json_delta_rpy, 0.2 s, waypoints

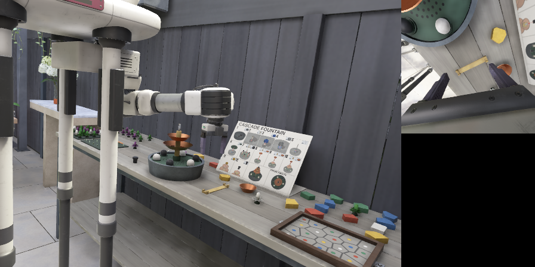R 635 -119 160, -1 -2 -100, 96 -27 0, 93. Base. Camera -301 -890 446, 73 66 -17, 68 -72 11

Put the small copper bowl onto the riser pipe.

{"arm": {"position": {"x": 27.6, "y": -41.3, "z": -26.2}, "rotation": {"roll": -0.2, "pitch": -0.2, "yaw": 0.0}, "grip": 0.87}, "base": {"forward": 0.0, "left": -0.1, "turn_left": 0.0}}
